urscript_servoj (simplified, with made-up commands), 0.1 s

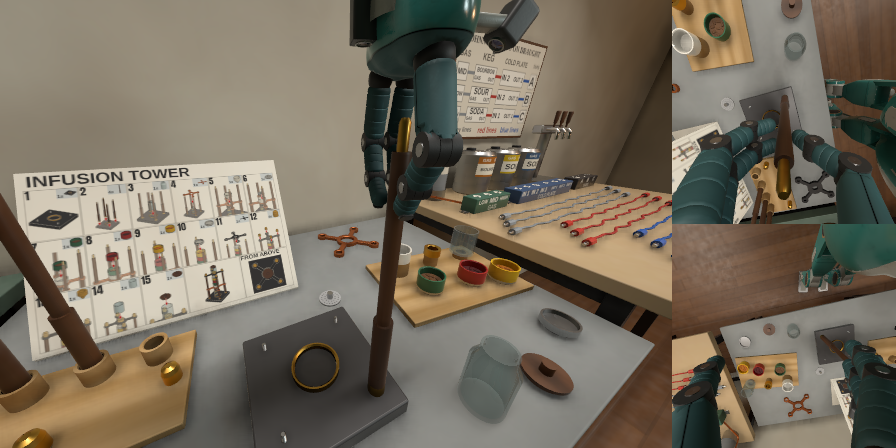R joints 20 124 20 127 -45 92 137, 250 -303 1164, 0 -1 -100, 0 100 -1, 126, tips 0 -75 146, 12 74 147, -12 74 147. L joints 104 15 -68 87 -86 95 -96, 357 -130 1023, 1 -1 -100, -99 16 -1, 14, tips 0 17 144, 12 -17 147, -12 -12 145. Torso joints 483. Base. Head -17 23. Camera 197 -27 1074, 88 -27 -39, -29 -96 0
right: servoj([0.3476, 2.1671, 0.3436, 2.2213, -0.7780, 1.5994, 2.3831])
right: rq_move(0)
right: set_thumb([0.000, -0.075, 0.146])
right: set_index([0.012, 0.074, 0.147])
right: set_middle([-0.012, 0.074, 0.147])
left: servoj([1.8157, 0.2549, -1.1809, 1.5102, -1.5047, 1.6548, -1.6673])
left: rq_move(227)
left: set_thumb([0.000, 0.017, 0.144])
left: set_index([0.012, -0.017, 0.147])
left: set_middle([-0.012, -0.012, 0.145])
set_torso([0.483])
set_base([0.000, 0.000, 0.0000])
set_head([-0.2966, 0.4040])

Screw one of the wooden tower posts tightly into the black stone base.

right: servoj([0.3465, 2.1670, 0.3432, 2.2209, -0.7784, 1.5993, 2.3824])
left: servoj([1.8278, 0.2509, -1.1935, 1.4936, -1.4890, 1.6483, -1.1788])
left: rq_move(228)
left: set_thumb([0.000, 0.016, 0.144])
set_base([0.000, 0.000, 0.0001])
